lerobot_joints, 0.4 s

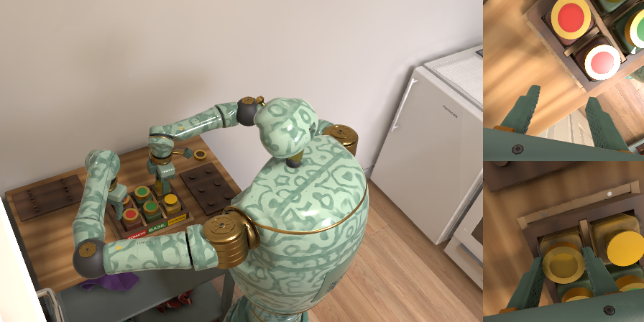R joints 89 -2 -93 69 -128 102 151, 484 63 944, 0 0 -100, -94 35 0, 47. L joints 80 53 -73 103 120 -117 -161, 480 276 989, 0 -1 -100, -93 -37 0, 57. Torso joints 346. Base. Camera -378 824 2238, 41 -57 -71, -74 -66 10
{"right_j1.pos": 88.9, "right_j2.pos": -2.1, "right_j3.pos": -93.2, "right_j4.pos": 69.4, "right_j5.pos": -127.6, "right_j6.pos": 101.9, "right_j7.pos": 150.9, "right_grip.pos": 42, "left_j1.pos": 80.1, "left_j2.pos": 52.7, "left_j3.pos": -73.3, "left_j4.pos": 102.7, "left_j5.pos": 120.5, "left_j6.pos": -116.7, "left_j7.pos": -161.1, "left_grip.pos": 52, "t1.pos": 346.0, "forward.pos": 0.0, "left.pos": 0.0, "turn_left.pos": 0.0}

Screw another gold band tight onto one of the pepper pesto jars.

{"right_j1.pos": 89.0, "right_j2.pos": -2.3, "right_j3.pos": -93.5, "right_j4.pos": 69.1, "right_j5.pos": -127.3, "right_j6.pos": 101.7, "right_j7.pos": 149.5, "right_grip.pos": 51, "left_j1.pos": 80.2, "left_j2.pos": 52.7, "left_j3.pos": -73.3, "left_j4.pos": 102.7, "left_j5.pos": 120.5, "left_j6.pos": -116.7, "left_j7.pos": -161.1, "left_grip.pos": 52, "t1.pos": 345.9, "forward.pos": 0.0, "left.pos": 0.0, "turn_left.pos": 0.0}
